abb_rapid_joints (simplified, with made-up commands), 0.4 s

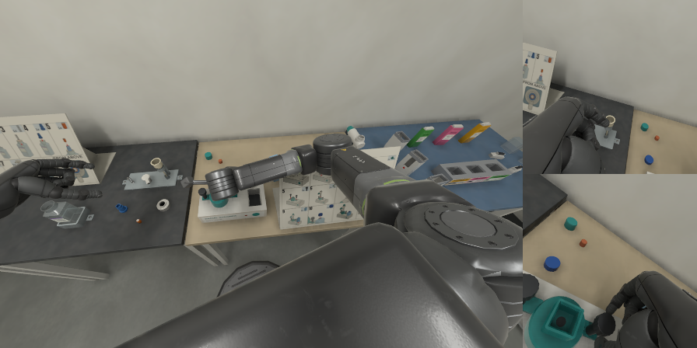R joints 60 23 -89 110 25 -103 108, 411 -57 128, 0 0 -100, 91 -41 0, 18, tips 13 24 124, 15 70 125, 7 44 65, -10 42 57, -22 41 52. L joints 9 84 -4 134 71 -44 81, 404 238 369, 18 -69 -70, -97 -25 0, 54, tips 16 0 125, 15 -93 126, 6 -44 74, -10 -40 66, -22 -39 59. Torso joints 368. Base. Head -23 54. Camera 60 -26 690, 53 -23 -81, -39 -92 0
T_ROB_R: MoveAbsJ [60.2,22.7,-89.0,110.5,25.5,-102.5,108.1], v10, fine, tool0;
T_ROB_R: g_MoveTo 18.1;
T_ROB_R: Set_thumb [13.5,23.9,124.0];
T_ROB_R: Set_index [14.9,69.8,125.0];
T_ROB_R: Set_middle [6.7,44.0,65.5];
T_ROB_R: Set_ring [-10.2,42.0,56.7];
T_ROB_R: Set_little [-22.2,41.0,52.2];
T_ROB_L: MoveAbsJ [8.8,84.3,-4.0,133.5,70.7,-43.9,81.5], v10, fine, tool0;
T_ROB_L: g_MoveTo 53.8;
T_ROB_L: Set_thumb [15.5,0.3,124.6];
T_ROB_L: Set_index [15.2,-93.4,125.6];
T_ROB_L: Set_middle [6.2,-43.7,73.8];
T_ROB_L: Set_ring [-10.2,-40.1,66.0];
T_ROB_L: Set_little [-21.8,-39.3,59.1];
Set_torso [368.2];
Set_base [0.0,0.0,0.0];
Set_head [-22.9,54.3];

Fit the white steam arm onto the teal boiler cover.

T_ROB_R: MoveAbsJ [62.3,22.8,-87.8,112.5,28.0,-104.8,107.9], v50, fine, tool0;
T_ROB_R: g_MoveTo 40.7;
T_ROB_R: Set_thumb [15.0,8.4,124.0];
T_ROB_R: Set_index [14.9,85.3,125.0];
T_ROB_R: Set_middle [5.8,43.2,73.3];
T_ROB_R: Set_ring [-10.1,38.8,63.5];
T_ROB_R: Set_little [-21.7,39.7,58.3];
T_ROB_L: MoveAbsJ [8.9,84.4,-4.0,133.5,70.8,-43.9,81.5], v10, fine, tool0;
T_ROB_L: g_MoveTo 54.2;
T_ROB_L: Set_thumb [15.5,0.5,124.6];
T_ROB_L: Set_index [15.2,-93.2,125.6];
T_ROB_L: Set_middle [6.2,-43.7,74.0];
T_ROB_L: Set_ring [-10.2,-40.1,65.5];
T_ROB_L: Set_little [-21.6,-39.3,59.1];
Set_base [0.1,-0.2,0.0];
Set_head [-22.9,54.2];
